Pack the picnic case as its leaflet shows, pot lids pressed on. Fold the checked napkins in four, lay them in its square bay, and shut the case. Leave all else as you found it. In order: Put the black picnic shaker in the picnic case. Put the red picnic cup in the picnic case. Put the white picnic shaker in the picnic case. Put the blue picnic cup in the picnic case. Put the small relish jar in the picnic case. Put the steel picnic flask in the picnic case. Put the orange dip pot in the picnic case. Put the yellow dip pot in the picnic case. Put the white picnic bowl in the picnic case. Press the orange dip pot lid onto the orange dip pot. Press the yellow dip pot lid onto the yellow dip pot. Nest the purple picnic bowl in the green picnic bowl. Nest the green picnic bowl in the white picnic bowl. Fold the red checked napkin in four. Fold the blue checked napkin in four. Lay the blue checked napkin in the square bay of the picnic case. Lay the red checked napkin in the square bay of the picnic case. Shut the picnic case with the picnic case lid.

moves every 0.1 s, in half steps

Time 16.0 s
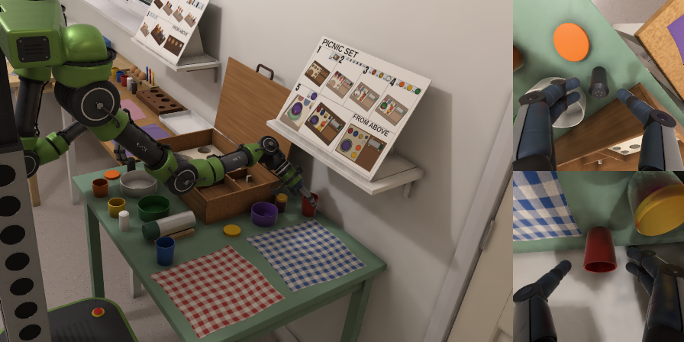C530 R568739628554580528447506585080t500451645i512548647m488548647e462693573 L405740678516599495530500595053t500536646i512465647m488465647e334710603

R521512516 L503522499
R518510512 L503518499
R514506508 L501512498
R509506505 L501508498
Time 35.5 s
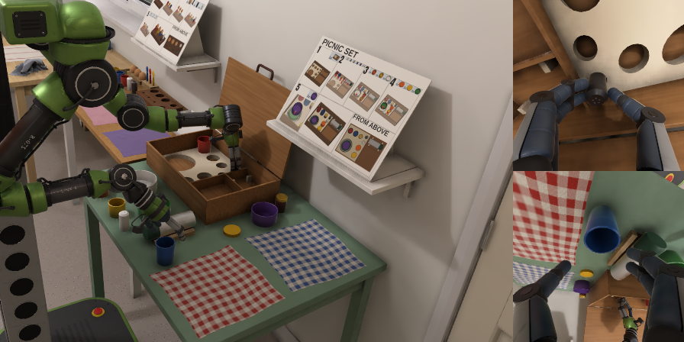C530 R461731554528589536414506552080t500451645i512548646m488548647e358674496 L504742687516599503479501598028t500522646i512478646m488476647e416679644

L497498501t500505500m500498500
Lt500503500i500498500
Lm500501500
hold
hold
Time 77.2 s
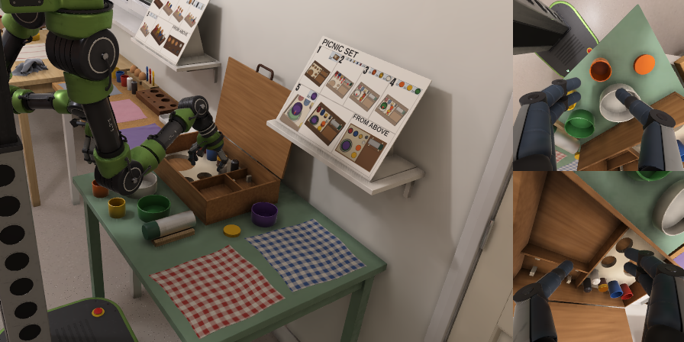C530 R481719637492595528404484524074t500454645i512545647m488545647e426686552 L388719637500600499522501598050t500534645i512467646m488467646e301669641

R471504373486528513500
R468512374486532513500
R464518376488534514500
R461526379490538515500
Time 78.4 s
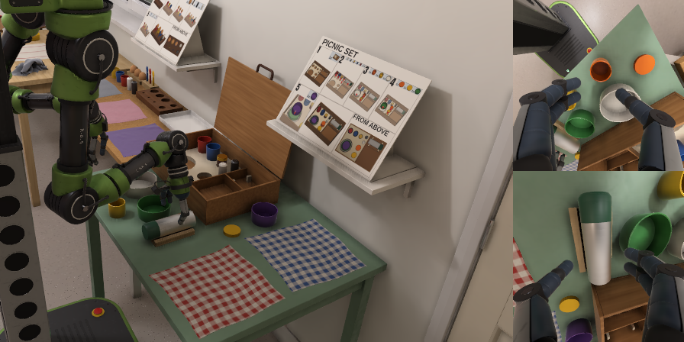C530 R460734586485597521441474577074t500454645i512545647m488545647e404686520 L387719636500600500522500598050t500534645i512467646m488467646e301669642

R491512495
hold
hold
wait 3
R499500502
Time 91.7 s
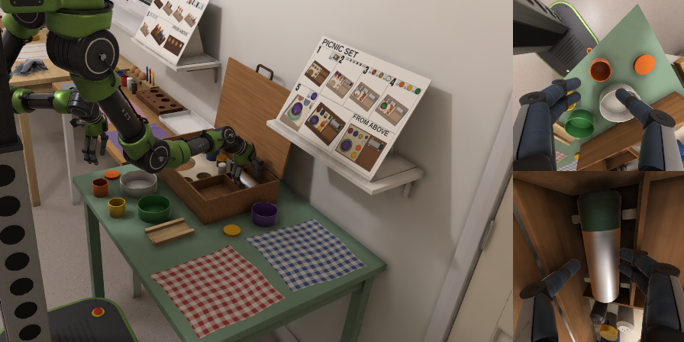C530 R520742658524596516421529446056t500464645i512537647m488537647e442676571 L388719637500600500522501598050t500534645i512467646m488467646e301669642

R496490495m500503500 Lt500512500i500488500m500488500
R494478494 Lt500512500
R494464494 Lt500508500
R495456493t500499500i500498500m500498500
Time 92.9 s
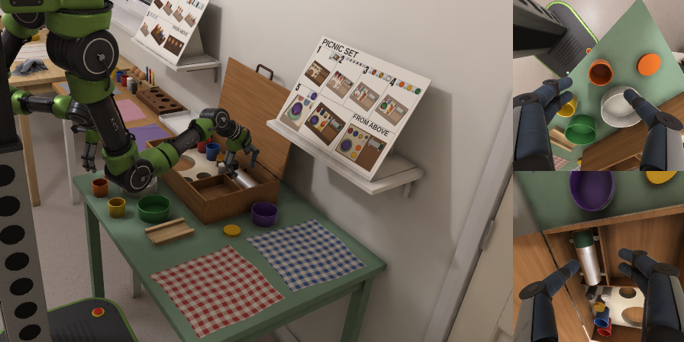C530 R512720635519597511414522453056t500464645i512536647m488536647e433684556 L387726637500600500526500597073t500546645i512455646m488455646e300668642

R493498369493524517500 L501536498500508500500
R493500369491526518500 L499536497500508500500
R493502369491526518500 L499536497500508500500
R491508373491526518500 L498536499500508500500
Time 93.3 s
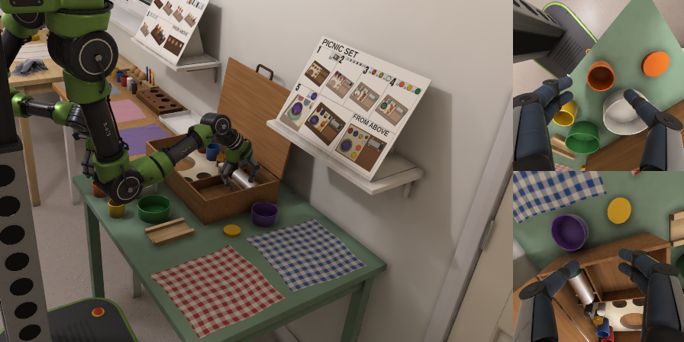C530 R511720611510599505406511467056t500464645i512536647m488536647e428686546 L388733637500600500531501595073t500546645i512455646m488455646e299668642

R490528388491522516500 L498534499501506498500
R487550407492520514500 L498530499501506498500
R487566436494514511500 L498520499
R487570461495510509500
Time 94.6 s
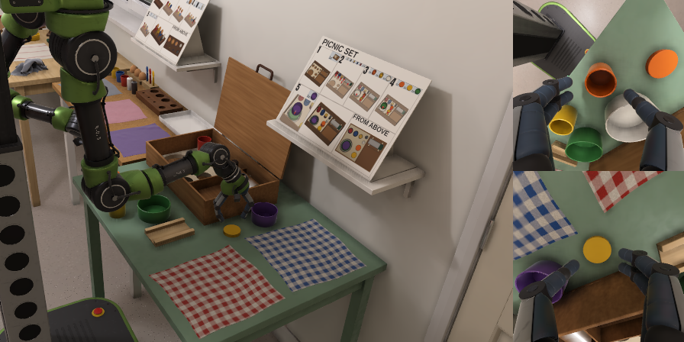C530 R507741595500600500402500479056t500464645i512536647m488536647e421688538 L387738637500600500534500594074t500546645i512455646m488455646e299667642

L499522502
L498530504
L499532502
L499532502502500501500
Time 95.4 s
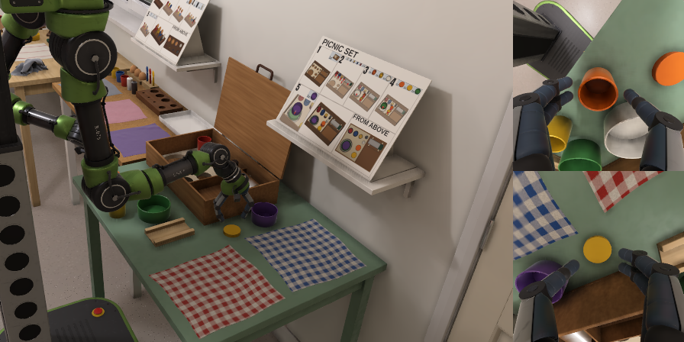C530 R507741595500600500402500479056t500464645i512536647m488536647e421688538 L387747638500600501534500594074t500546645i512455646m488455646e300669640

hold
hold
Lt500496500i500505500m500505500
Lt500495500
Lt500495500i500505500m500505500
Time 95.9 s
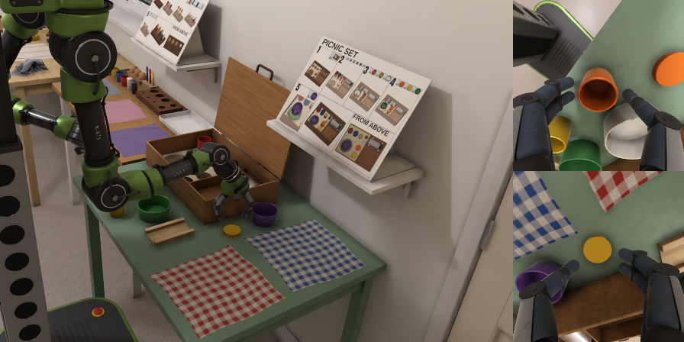C530 R507741595500600500402500479056t500464645i512536647m488536647e421688538 L387747638500600501534500594068t500543645i512458646m488458646e300669640

Lt500495500i500505500m500505500
Lt500495500i500505500m500505500
Lt500495500i500505500m500505500
Lt500495500i500505500m500505500
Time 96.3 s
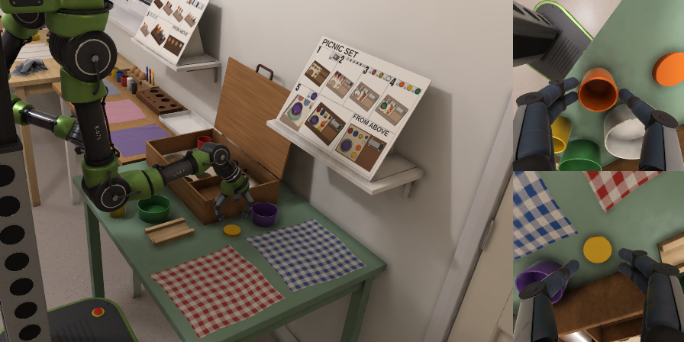C530 R507741595500600500402500479056t500464645i512536647m488536647e421688538 L387747638500600501534500594056t500537645i512464646m488464646e300669640

Lt500495500i500505500m500505500
Lt500495500i500505500m500505500
Lt500501500i500505500m500499500
Lt500497500i500502500m500502500
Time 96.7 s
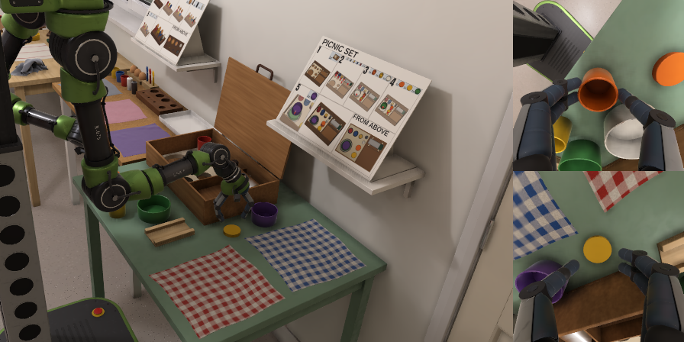C530 R507741595500600500402500479056t500464645i512536647m488536647e421688538 L387747638500600501534500594051t500535646i512468647m488466647e300669640

Lt500492498i500504499m500505499
Lt500487497i500507498m500509498
hold
Li500509499m500510499
hold
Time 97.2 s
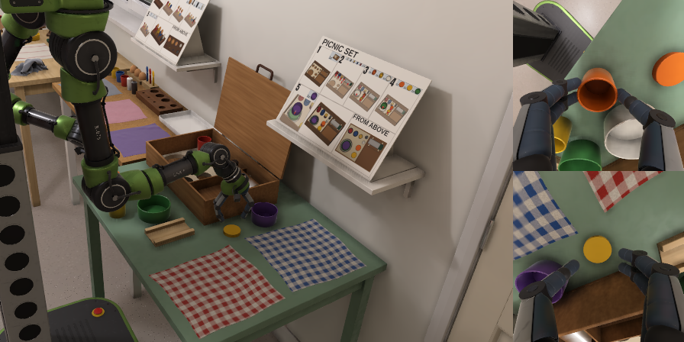C530 R507741595500600500402500479056t500464645i512536647m488536647e421688538 L387747638500600501534500594048t500533645i512468646m488467646e300669640

hold
L502486501
L504472502
L505456503
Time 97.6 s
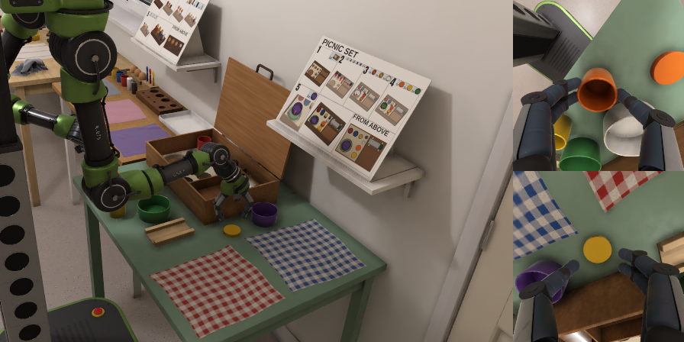C530 R507741595500600500402500479056t500464645i512536647m488536647e421688538 L388745638500600500534500594048t500533645i512468647m488467647e300669639

L505448503
L512438507
L526432512
L549432522500502500500
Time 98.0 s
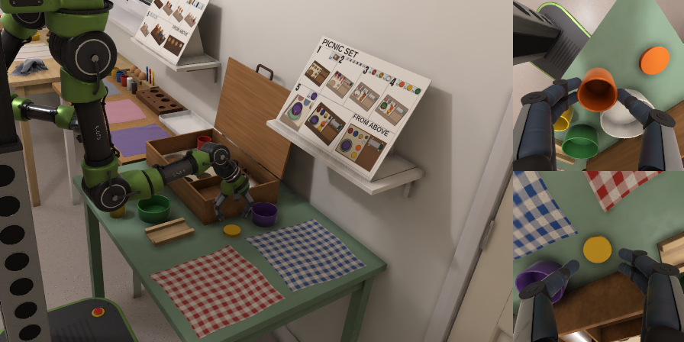C530 R507741595500600500402500479056t500464645i512536647m488536647e421688538 L390734640500600500534500594048t500533645i512468647m488467647e300669635

L572436532500504500500
L590442539500504500500
L602446543500506500500
L607454546500506500500
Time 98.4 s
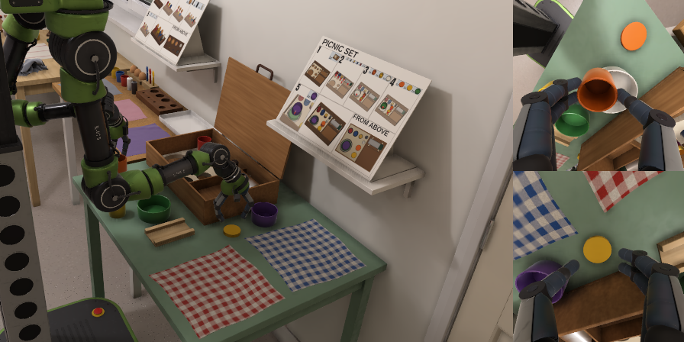C530 R507741595500600500402500479056t500464645i512536647m488536647e421688538 L405723646500600500536500593048t500533645i512468647m488467647e314678624

L609460547502506501500
L610468548503506499500
L613476547501508498500
L613484547501508498500
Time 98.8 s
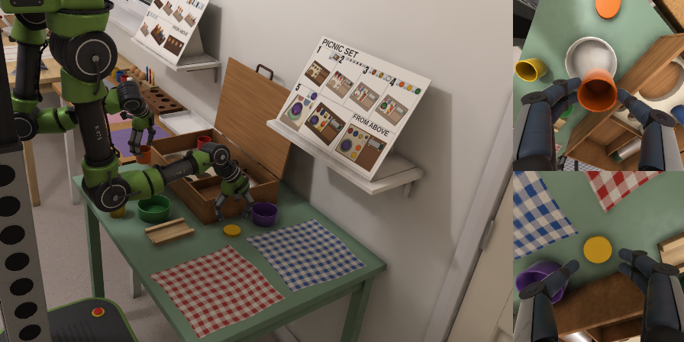C530 R507741595500600500402500479056t500464645i512536647m488536647e421688538 L423718653499600500540500592048t500533645i512468647m488467647e338686623

L615490548500508500500
L615496548501506498500
L615500548501506498500
L613510543501506498500
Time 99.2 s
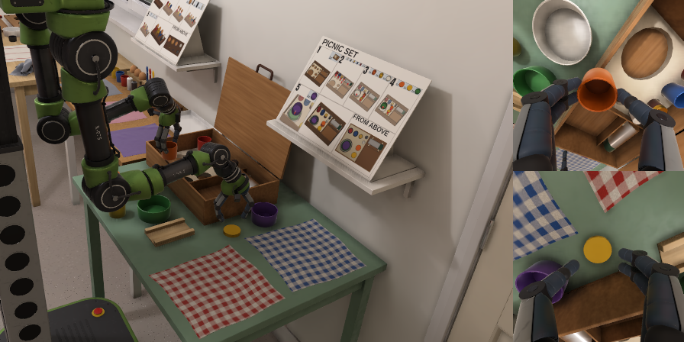C530 R507741595500600500402500479056t500464645i512536647m488536647e421688538 L447717663499600500544500590048t500533645i512468647m488467647e360688628

L612518542
L609532538501504498500
L602542534501502498500
L582552526
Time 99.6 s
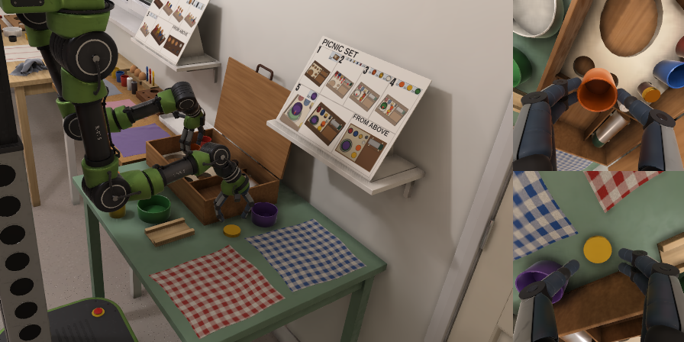C530 R507741595500600500402500479056t500464645i512536647m488536647e421688538 L468722670499600500547500588048t500533645i512468647m488467647e379685633

L560558519
L535560510
L516558504
L504552502
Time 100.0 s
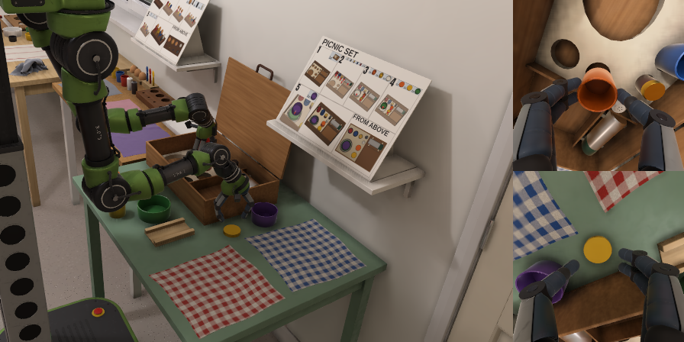C530 R507741595500600500402500479056t500464645i512536647m488536647e421688538 L477733673499600500547500589048t500533645i512468647m488467647e385683635

L500542500
L500526500
hold
hold
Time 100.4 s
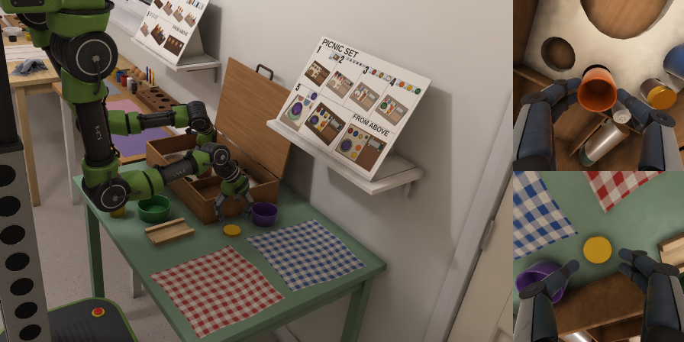C530 R507741595500600500402500479056t500464645i512536647m488536647e421688538 L477739673500600500547500589048t500533645i512468647m488467647e385683635

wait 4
L497498501
hold
hold
hold
L496500500
L492502498
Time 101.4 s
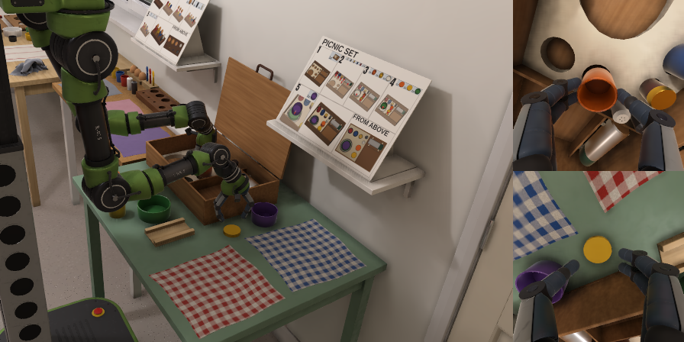C530 R507741595500600500402500479056t500464645i512536647m488536647e421688538 L477739673500600500547500589048t500533645i512468647m488467647e385683635

L492506498
L495510497
L496512498
L498512499
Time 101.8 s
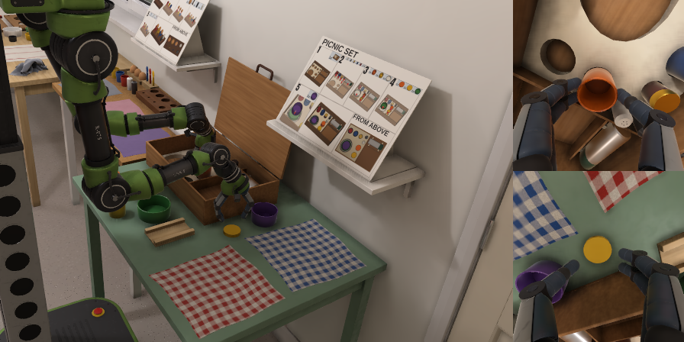C530 R507741595500600500402500479056t500464645i512536647m488536647e421688538 L476740673500600500547500589048t500533645i512468647m488467647e384683634

L498510499
L498510499
L498510499
L498512499t500490499i500509498m500510498
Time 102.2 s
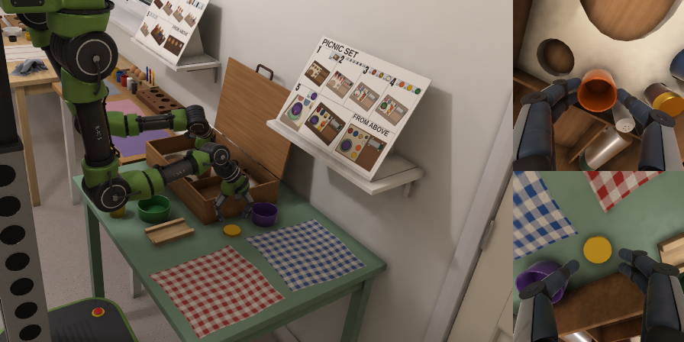C530 R507741595500600500402500479056t500464645i512536647m488536647e421688538 L476743673500600500547500588048t500533645i512468647m488467647e384683634

L498510499
L498508499
L498506499
L497506501
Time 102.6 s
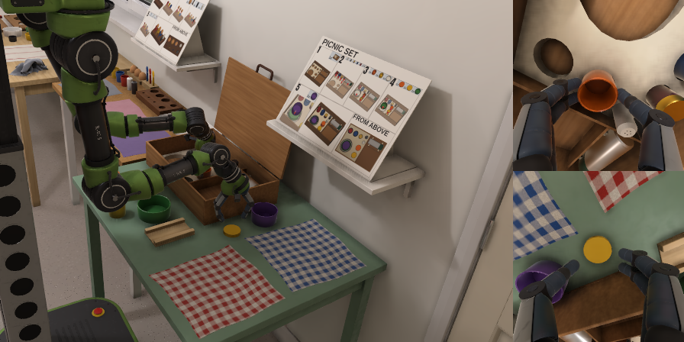C530 R507741595500600500402500479056t500464645i512536647m488536647e421688538 L476744673500600500547500589048t500533645i512468646m488467647e384683634

hold
hold
L498500499
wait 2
Lt500495499i500504499m500505499
Lt500499500i500500501m500500501
Lt500501500i500499500m500498500
Lt500503500i500497500m500497500
Lt500504500i500496500m500496500
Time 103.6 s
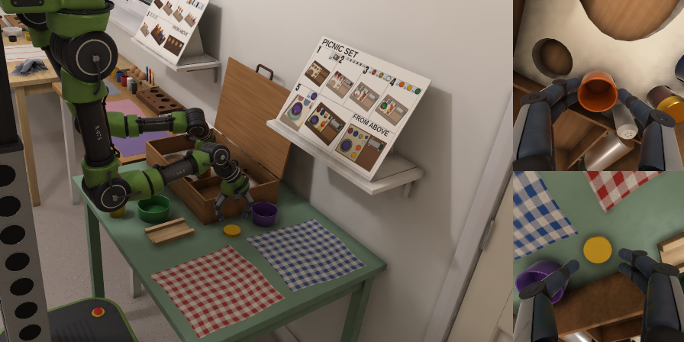C530 R507741595500600500402500479056t500464645i512536647m488536647e421688538 L476745673500600500547500589052t500535646i512467647m488465647e384683634

Lt500506500i500494500m500495500
Lt500504500
hold
hold
hold
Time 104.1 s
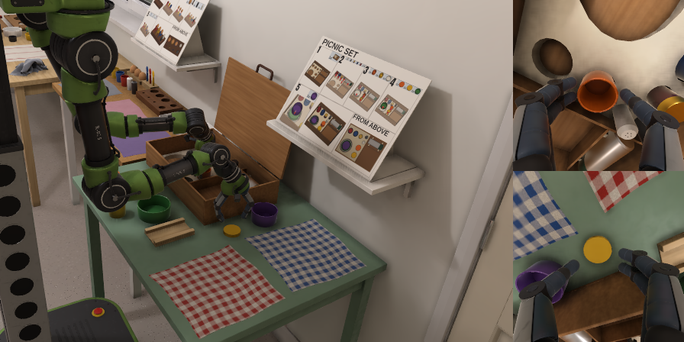C530 R507741595500600500402500479056t500464645i512536647m488536647e421688538 L476745673500600500547500589062t500540645i512461647m488461647e384683634

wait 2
L498484499t500505500i500495500m500495500
L496470498
L496456498
L493448496
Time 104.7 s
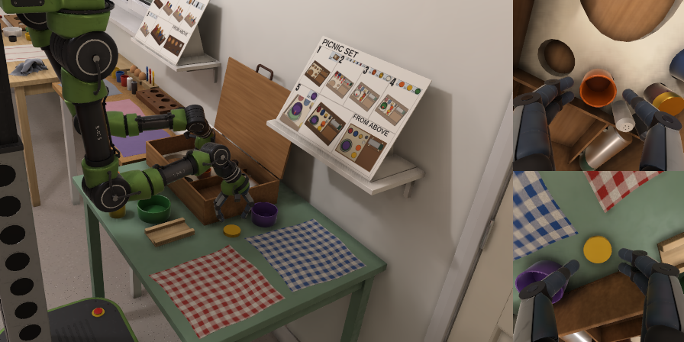C530 R507741595500600500402500479056t500464645i512536647m488536647e421688538 L476741673500600500547500589071t500545646i512457647m488456647e384683634

L488438489
L477434479498502499500
L461434459496506498500
L442442439494510499500
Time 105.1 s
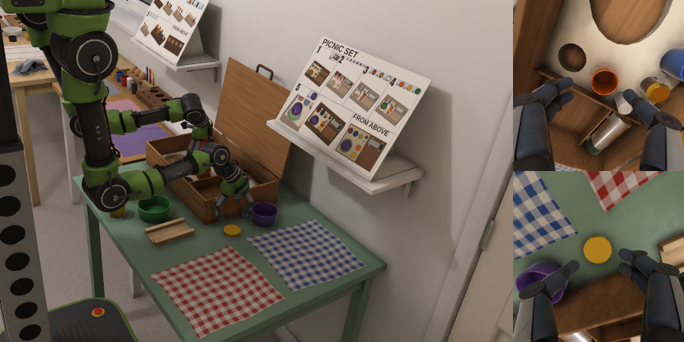C530 R507741595500600500402500479056t500464645i512536647m488536647e421688538 L472730669501600500548500588072t500545645i512456647m488456647e380685633

L428450423492512498500
L420458416490512497500
L416470412490514497500
L413484408489514499500
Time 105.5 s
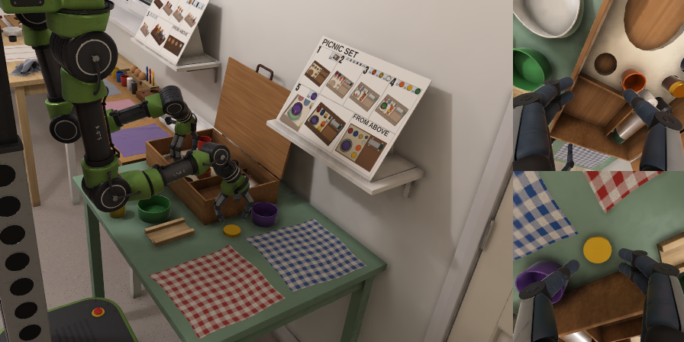C530 R507741595500600500402500479056t500464645i512536647m488536647e421688538 L460722657502600495553503585072t500545645i512456647m488456647e365688628

L414498406489516499500
L414506406489516499500
L414510406491516500500
L413514408491516500500
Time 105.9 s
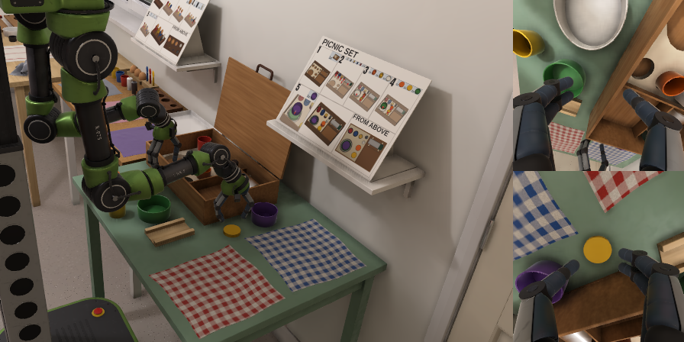C530 R507741595500600500402500479056t500464645i512536647m488536647e421688538 L443722638503599489562507578072t500545645i512456647m488456647e347688626

L412518410491514500500
L410524413493510501500
L409528419495506502500
L411532425496504500500
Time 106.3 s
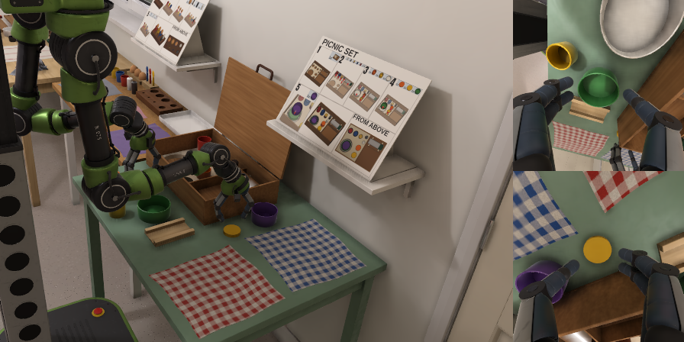C530 R507741595500600500402500479056t500464645i512536647m488536647e421688538 L427726622502599485568510573072t500545645i512456647m488456647e330684631

L418530433
L428530443
L444530456
L457532466
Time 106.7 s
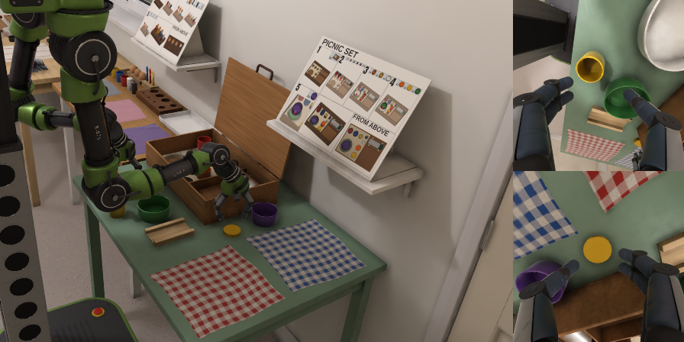C530 R507741595500600500402500479056t500464645i512536647m488536647e421688538 L413731612502599484568510572072t500545645i512456647m488456647e321680642

L469534477
L479534484
L489522492
hold
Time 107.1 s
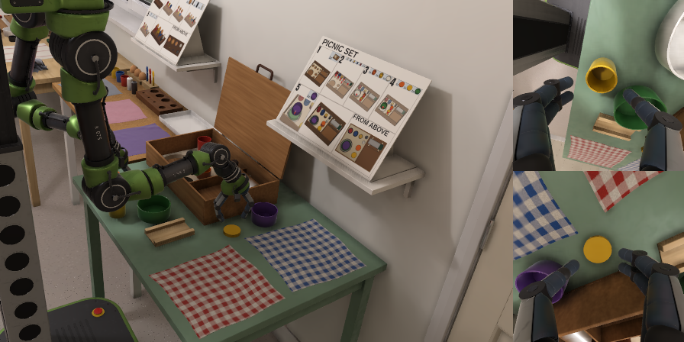C530 R507741595500600500402500479056t500464645i512536647m488536647e421688538 L409737609502599484568510572072t500545645i512456647m488456647e320679647

hold
L498500499
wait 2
L498504499
L498510499
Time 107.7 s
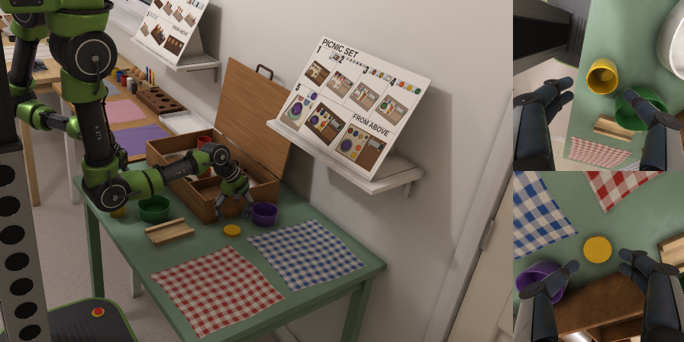C530 R507741595500600500402500479056t500464645i512536647m488536647e421688538 L409738609502599484568511572072t500545645i512456647m488456647e320679647

L500516500
L500522500
L499528502
L497530501
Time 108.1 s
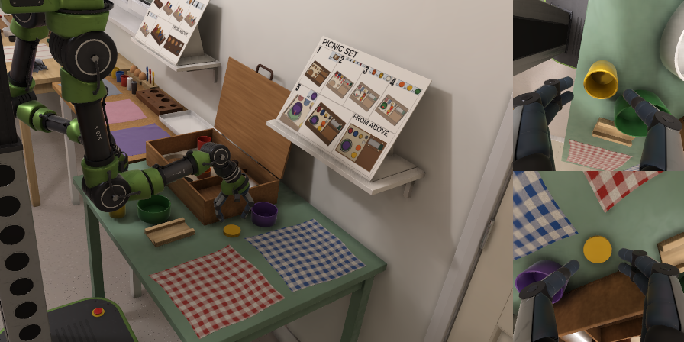C530 R507741595500600500402500479056t500464645i512536647m488536647e421688538 L409741609502599484568511572072t500545645i512456647m488456647e320679646

L497528501502500501500
L497524501
L500518500
L500514500
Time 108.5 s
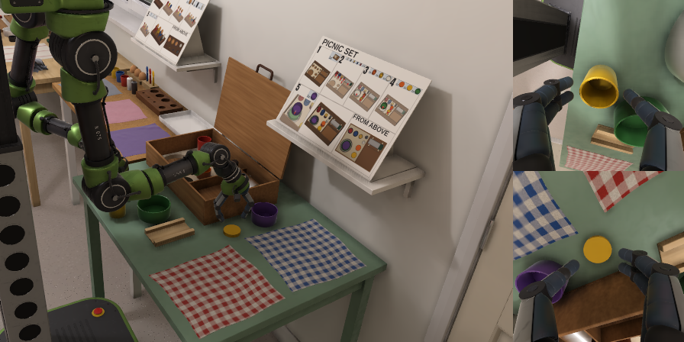C530 R507741595500600500402500479056t500464645i512536647m488536647e421688538 L409746609501599484568510572072t500545645i512456647m488456647e321679646

hold
hold
hold
Lt500496500i500504500m500504500
Lt500495500i500505500m500505500
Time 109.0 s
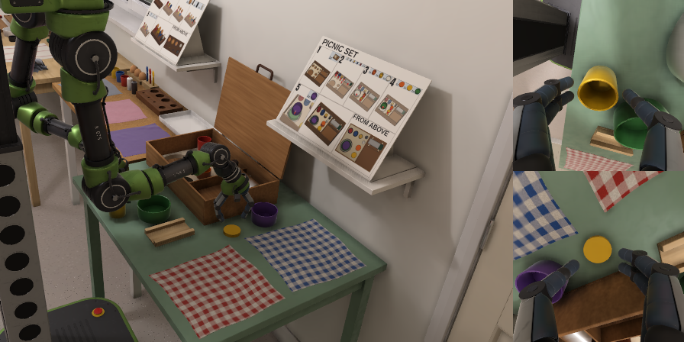C530 R507741595500600500402500479056t500464645i512536647m488536647e421688538 L409747609501599484568510572070t500544646i512457647m488457647e321679646

Lt500495500i500505500m500505500
Lt500495500i500505500m500505500
Lt500495500i500505500m500505500
Lt500495500i500505500m500505500
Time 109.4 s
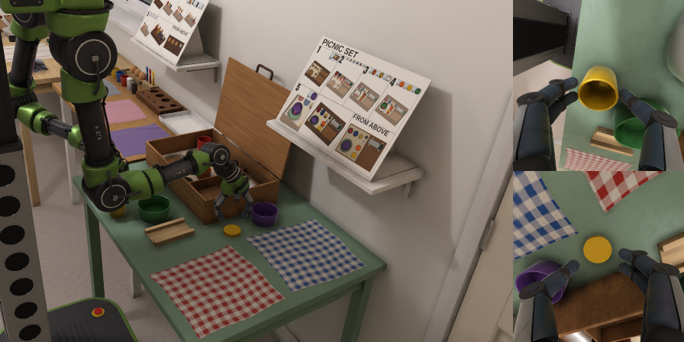C530 R507741595500600500402500479056t500464645i512536647m488536647e421688538 L409747609501599484568510572056t500537646i512464647m488463647e321679646

Lt500495500i500505500m500505500
Lt500495500i500505500m500505500
Lt500499500i500505500m500505500
Lt500497499i500502499m500502499
Lt500492498i500505499m500505499
L498500499t500488497i500507498m500507498
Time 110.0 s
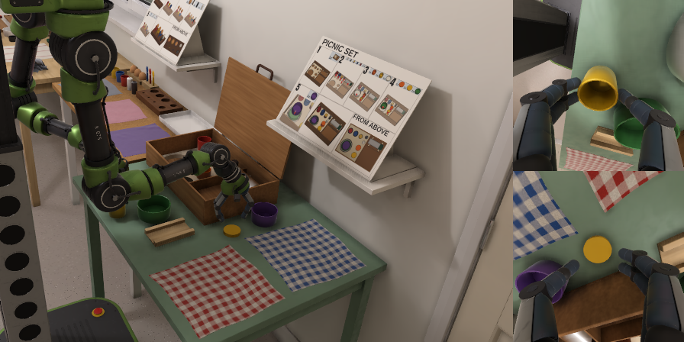C530 R507741595500600500402500479056t500464645i512536647m488536647e421688538 L409747609501599485568510572050t500534645i512467647m488467647e321679646

Lt500488498i500508499m500508499
Li500509498m500509498
hold
hold
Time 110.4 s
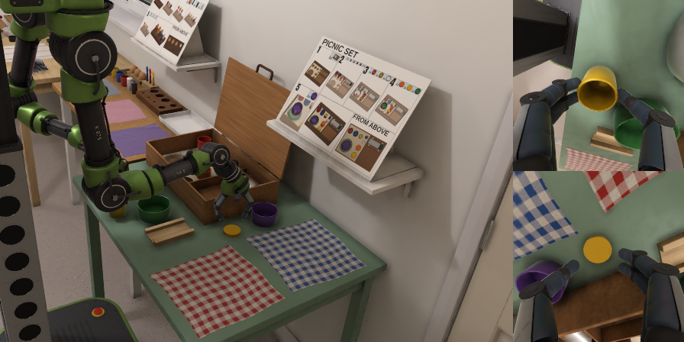C530 R507741595500600500402500479056t500464645i512536647m488536647e421688538 L409747609501599484568510572049t500533645i512467646m488467646e321679646

L500486500i500509499
L502472501
L504458502
L505450503
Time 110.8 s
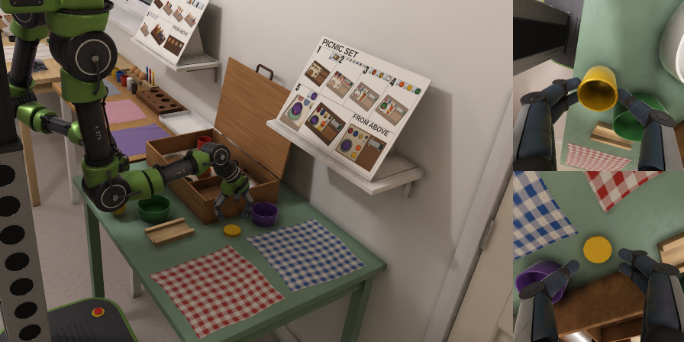C530 R507741595500600500402500479056t500464645i512536647m488536647e421688538 L409742610501599484568510572049t500533645i512467647m488467646e320679645

L510442507500498500500
L517434516500494500500
L533432531500486500500
L550432547500478500500
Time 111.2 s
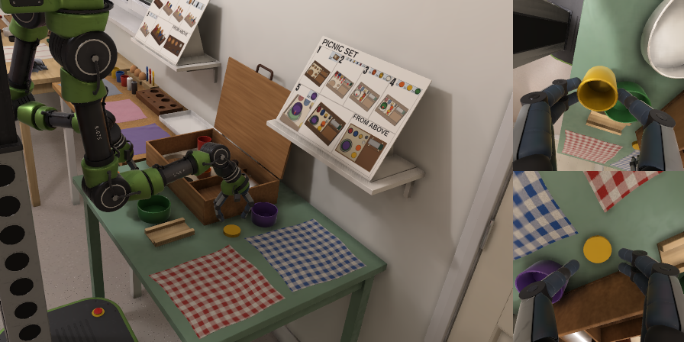C530 R507741595500600500402500479056t500464645i512536647m488536647e421688538 L414731614502599484564511576049t500533645i512467647m488467646e321680642

L564438562500470500500
L573444571500464500500
L577452576502460501500
L580458579502458501500
